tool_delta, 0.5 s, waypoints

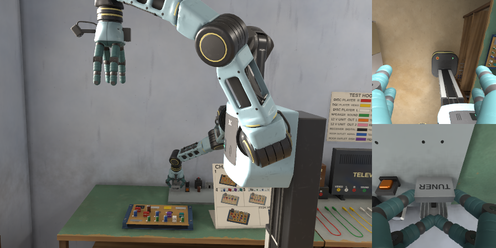R -39 647 1722, -1 86 51, -100 0 -1, 44, tips 19 -29 130, 19 31 131, -19 5 124, -19 -4 123. L -186 22 769, 0 100 0, -4 0 100, 112, tips 19 66 131, 19 -66 131, -19 -66 131, -19 66 131. Base. Camera 702, 1 17 99, 100 -3 0

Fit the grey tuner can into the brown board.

R516515459500500500485t500540481i500443462m500474479r500527479 L500500500 B500500500
